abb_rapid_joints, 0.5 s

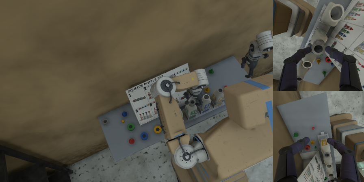R joints 125 43 -121 122 -71 17 1, 334 -297 1060, 0 0 -100, -97 26 0, 45, tips 0 -31 146, 0 30 147. L joints 107 -3 -108 100 -69 13 43, 320 44 1000, 0 0 -100, 87 50 0, 34, tips 0 25 146, 0 -25 147. Torso joints 581. Base. Camera -113 416 2286, 45 -7 -89, -40 -91 -13
T_ROB_R: MoveAbsJ [125.0,42.9,-121.4,122.4,-71.3,17.2,0.5], vmax, fine, tool0;
T_ROB_R: g_MoveTo 44.6;
T_ROB_R: Set_thumb [0.0,-30.9,146.2];
T_ROB_R: Set_index [0.0,30.2,146.9];
T_ROB_L: MoveAbsJ [106.5,-3.2,-108.1,100.0,-68.7,12.6,42.9], vmax, fine, tool0;
T_ROB_L: g_MoveTo 34.1;
T_ROB_L: Set_thumb [0.0,25.4,145.8];
T_ROB_L: Set_index [0.0,-25.3,146.7];
Set_torso [581.2];
Set_base [0.0,0.0,0.0];

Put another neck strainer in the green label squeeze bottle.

T_ROB_R: g_MoveTo 44.2;
T_ROB_R: Set_thumb [0.0,-31.0,146.2];
T_ROB_R: Set_index [0.0,30.3,146.8];
T_ROB_L: MoveAbsJ [102.9,-4.2,-110.8,97.8,-67.1,9.6,41.5], vmax, fine, tool0;
T_ROB_L: g_MoveTo 19.1;
T_ROB_L: Set_thumb [0.0,24.4,145.8];
T_ROB_L: Set_index [0.0,-22.4,145.7];
